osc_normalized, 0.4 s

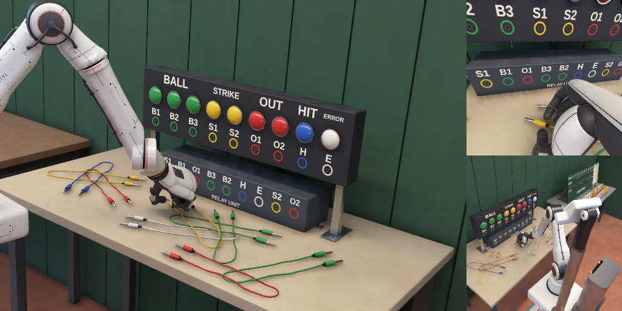R 639 -128 19, 19 48 -86, 92 -40 -1, 10, tips 24 44 154, 25 89 156, 9 62 106, -14 57 94, -30 56 85. Base. Camera -576 -1453 755, 71 63 -30, 68 -73 7

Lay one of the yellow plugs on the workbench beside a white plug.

[0.083, 0.002, -0.102, 0.000, 0.000, 0.000, 0.85, 0.000, 0.000, 0.000, 0.000, 0.000, 0.000, 0.000, 0.000, 0.000, 0.000, 0.000, 0.000, 0.000, 0.000, 0.000, 0.000, 0.000, 0.000]
